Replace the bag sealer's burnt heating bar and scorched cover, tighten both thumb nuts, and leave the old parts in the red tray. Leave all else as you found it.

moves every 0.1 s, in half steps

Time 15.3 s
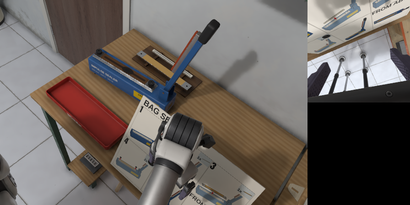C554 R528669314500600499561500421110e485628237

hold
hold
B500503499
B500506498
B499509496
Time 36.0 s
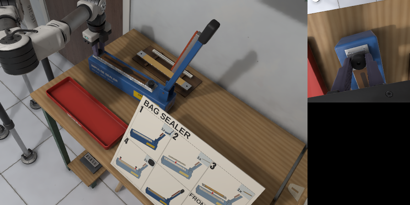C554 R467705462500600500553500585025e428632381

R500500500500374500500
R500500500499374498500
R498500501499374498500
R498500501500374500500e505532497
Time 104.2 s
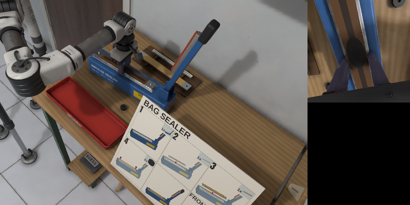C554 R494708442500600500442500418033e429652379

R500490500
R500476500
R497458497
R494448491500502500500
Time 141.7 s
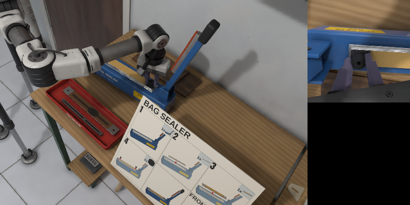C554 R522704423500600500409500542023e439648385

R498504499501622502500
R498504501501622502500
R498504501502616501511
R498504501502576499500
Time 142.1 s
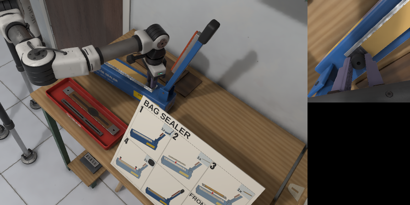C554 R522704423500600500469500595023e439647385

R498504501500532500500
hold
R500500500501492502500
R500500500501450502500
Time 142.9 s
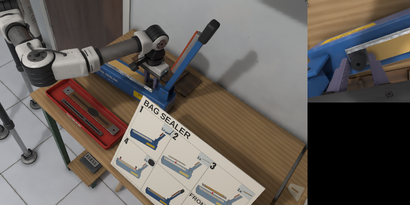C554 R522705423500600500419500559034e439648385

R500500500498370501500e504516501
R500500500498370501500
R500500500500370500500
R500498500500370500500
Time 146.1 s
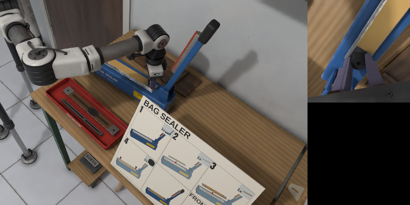C554 R522704423500600500483500598023e439647385

hold
hold
hold
hold
R502500499500492500500
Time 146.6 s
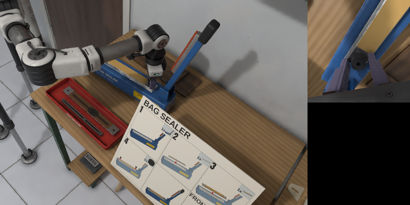C554 R522705423500600500483500599034e439647385

R502500499500450500500
R500500500500404500500
R500500500499376498500
R500500500499372498500
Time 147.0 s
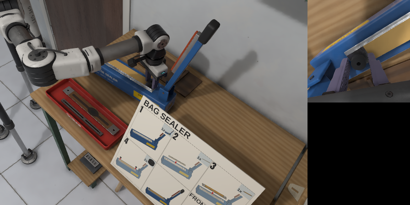C554 R522704423500600500434500575034e439648385

R500500500500370500500
R500500500498370501500
R500500500498370501500
R500500500498372501500
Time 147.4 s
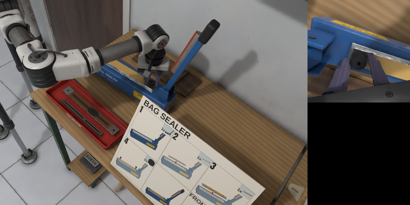C554 R522704423500600500400500495034e439649385

R500500500500372500500
R500500500500370500500
R500500500500370500500
R500500500498370501500
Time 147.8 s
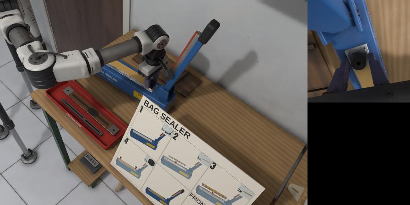C554 R522704423500600500441500419034e439650385

R500500500498370499500e504512501
R500500500499378498466
R500502500500422500500
R500500500500468500500
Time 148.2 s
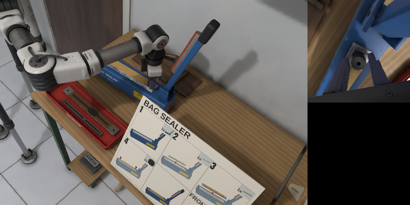C554 R522705423500600500515500401032e439652385

hold
hold
hold
R500500500500508500500
R500500500500550500500
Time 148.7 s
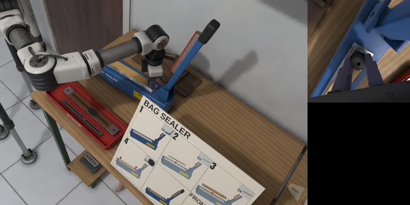C554 R522705423500600500516500401023e439652385

R500500500500596500500
R500500500500622500500
R500500500502628501500
R500500500502630499500
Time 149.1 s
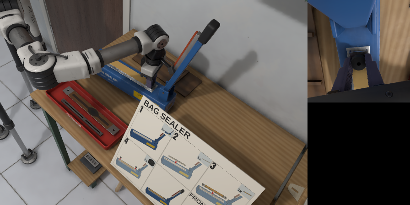C554 R522705423500600500444500417023e439651385

R500500500502630499500
R500500500502630499500
R500498500502630499500
R500498500500630500500e502500501
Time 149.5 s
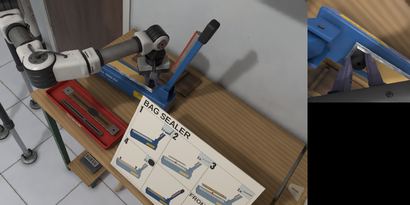C554 R522705423500600500400500492023e439649385

R500498500500630500500
R500498500502630499500
R500500500502628499500
R500500500502628499500
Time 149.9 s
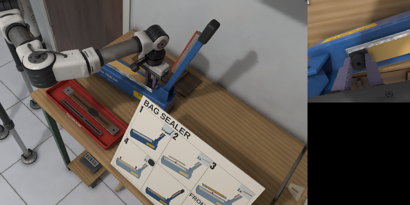C554 R522705423500600500432500573023e439649385

R500500500502622499511
R500498500502580499500
R500498500501534502500
hold
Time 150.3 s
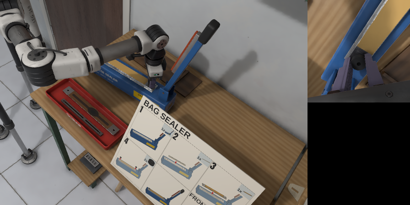C554 R522705423500600500483500598023e439647385

hold
hold
hold
hold
R500502500500450500500
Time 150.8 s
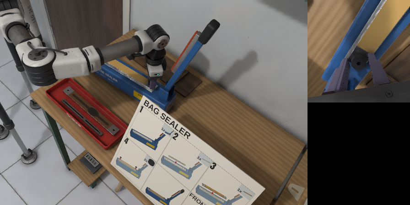C554 R522704423500600500481500598034e439647385

R500502500499400498500
R500500500499372498500
R500500500500372500500
R500500500498370501500
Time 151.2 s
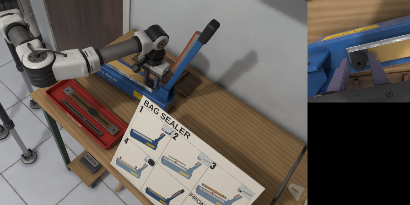C554 R522705423500600500413500550034e439648385

R500500500498370501500
R500500500498370501500
R500500500500372500500
R500500500500372500500e500512500
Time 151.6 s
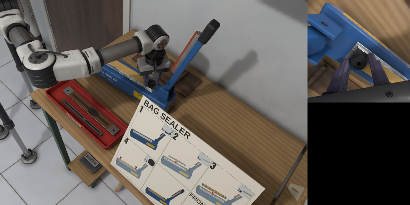C554 R522705423500600500407500463034e439649385

R500500500500370500500
R500500500498370501500
R500498500498370499500
R500500500499370498500
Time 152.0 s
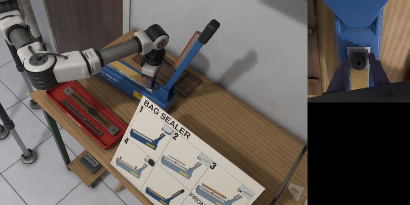C554 R522704423500600500471500404034e439651385

R500502500500380500466
R500502500500422500500
R501500502498466501500
hold
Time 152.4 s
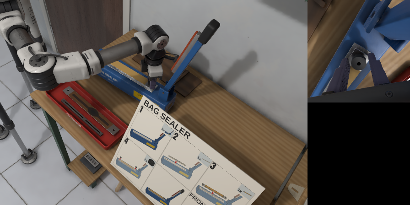C554 R522705423500600500518500402029e439652385

R500500500
hold
R498500501500508500500
R500500500502550499500
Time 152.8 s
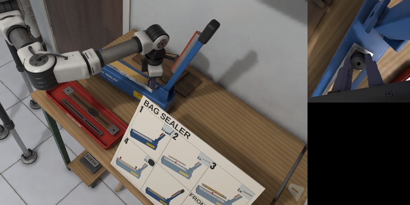C554 R522705423500600500513500401023e440651385

R500500500502596499500
R500500500502624499500
R500500500502630499500e498500499
R498500501502630499500
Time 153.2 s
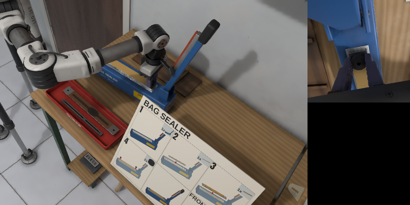C554 R522705423500600499435499424023e440650385

R500500500504630499500
R501500502504630499500
R501500502502630499500
R500500500502628499500e495500497
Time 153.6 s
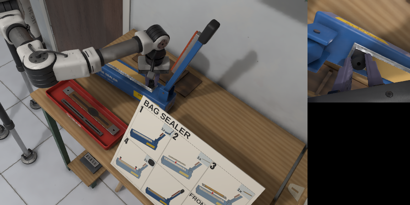C554 R522705423500600500400500504023e440649385

R500500500502628499500
R500500500502630499500
R500500500502630499500
R501500502502630499500
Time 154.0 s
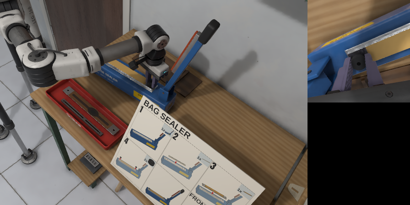C554 R522705423500600500440500580023e439648385

R501500502502622499511
R500500500502580499500
hold
hold
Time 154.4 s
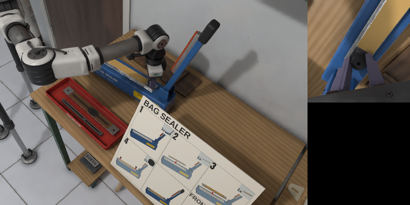C554 R522705423500600500483500598033e439647385

R500500500500500500500
hold
R500500500500492500500
R500500500500450500500
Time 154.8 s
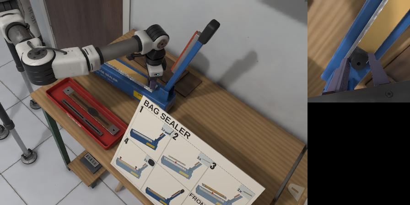C554 R522705423500600500478500598034e439647385

R500500500500404500500
R500500500500376500500
R500500500500372500500
R500500500500372500500
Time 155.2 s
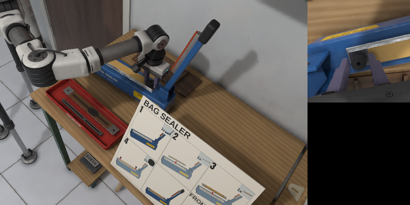C554 R522705423500600500413500550034e439648385

R500500500499370498500
R500502500498370499500
R500502500498370501500
R501500502498370501500
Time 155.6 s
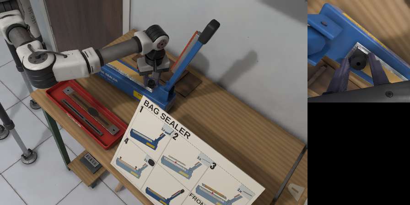C554 R522705423500600500407500463034e439650385

R500500500500370500500
R500500500500372500500
R500500500498372501500
R500500500498370499500
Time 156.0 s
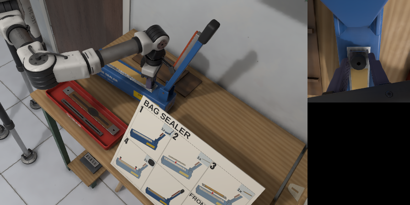C554 R522705423500600500471500404034e439651385

R500500500500378500466
R500500500500420500500
hold
R500500500
